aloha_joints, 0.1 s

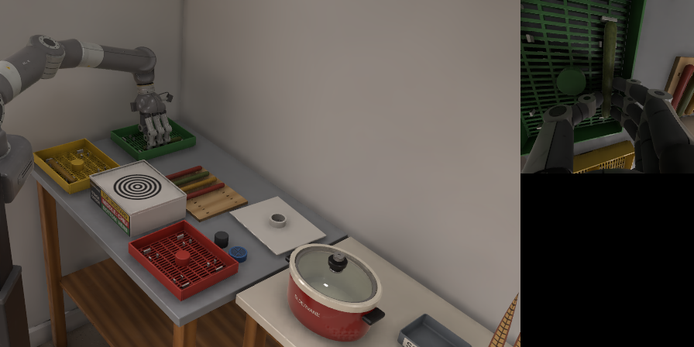R joints 1 89 -63 45 26 89 74, 691 -320 42, -22 -19 -96, -71 -64 29, 12, tips 0 -19 175, 30 16 178, 0 16 178, -30 16 178. Torso joints 898. Base. Camera -1216 -614 1085, 86 -4 -51, 1 -99 10
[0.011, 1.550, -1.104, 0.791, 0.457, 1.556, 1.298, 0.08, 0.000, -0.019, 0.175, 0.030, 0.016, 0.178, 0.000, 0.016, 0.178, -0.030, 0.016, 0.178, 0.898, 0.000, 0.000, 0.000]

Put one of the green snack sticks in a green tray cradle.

[0.011, 1.554, -1.103, 0.790, 0.461, 1.550, 1.302, 0.06, 0.000, -0.019, 0.175, 0.030, 0.016, 0.178, 0.000, 0.016, 0.178, -0.030, 0.016, 0.178, 0.898, 0.000, 0.000, 0.000]
